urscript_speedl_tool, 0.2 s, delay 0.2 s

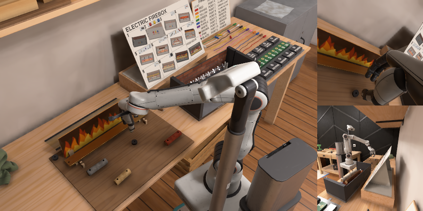R -139 1035 981, 3 100 5, -38 -3 93, 34, tips 21 39 177, 33 94 178, 8 95 178, -14 57 94, -31 55 85. Base. Camera 1199, 0 68 73, 100 0 0

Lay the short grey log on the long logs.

speedl(in_tool([0.228, -0.062, 0.030, 0.00, 0.05, -0.50]), a=5)
rq_move(191)
set_thumb([0.000, 0.000, 0.000])
set_index([0.000, 0.000, 0.000])
set_middle([0.000, 0.000, 0.000])
set_ring([0.000, 0.000, 0.000])
set_little([0.000, 0.000, 0.000])
set_base([0.000, 0.000, 0.00])
